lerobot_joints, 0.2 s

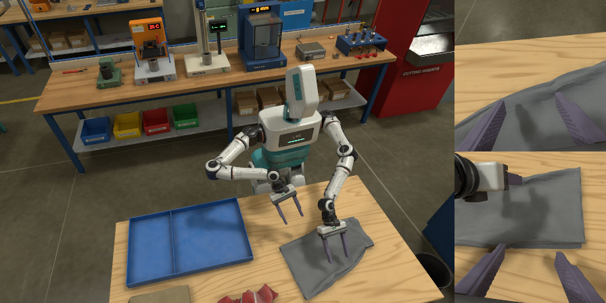R joints 87 58 -85 126 -117 66 -106, 504 -158 131, 56 26 -79, 7 -96 -26, 80. L joints 96 -8 -123 49 71 -49 78, 732 -21 67, 71 2 -71, 3 -100 0, 80. Torso joints 322. Base. Camera 1170 -635 1386, -69 16 -70, 27 96 -4
{"right_j1.pos": 87.2, "right_j2.pos": 58.3, "right_j3.pos": -85.0, "right_j4.pos": 126.4, "right_j5.pos": -117.2, "right_j6.pos": 66.1, "right_j7.pos": -106.1, "right_grip.pos": 63, "left_j1.pos": 95.9, "left_j2.pos": -8.0, "left_j3.pos": -123.1, "left_j4.pos": 49.0, "left_j5.pos": 70.6, "left_j6.pos": -48.6, "left_j7.pos": 77.6, "left_grip.pos": 63, "t1.pos": 322.1, "forward.pos": 0.0, "left.pos": 0.0, "turn_left.pos": 0.0}

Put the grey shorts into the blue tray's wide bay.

{"right_j1.pos": 87.2, "right_j2.pos": 58.3, "right_j3.pos": -85.0, "right_j4.pos": 126.4, "right_j5.pos": -117.1, "right_j6.pos": 66.1, "right_j7.pos": -106.1, "right_grip.pos": 63, "left_j1.pos": 93.6, "left_j2.pos": -9.2, "left_j3.pos": -122.9, "left_j4.pos": 45.1, "left_j5.pos": 70.7, "left_j6.pos": -47.5, "left_j7.pos": 75.6, "left_grip.pos": 63, "t1.pos": 322.1, "forward.pos": -0.1, "left.pos": 0.0, "turn_left.pos": 0.0}
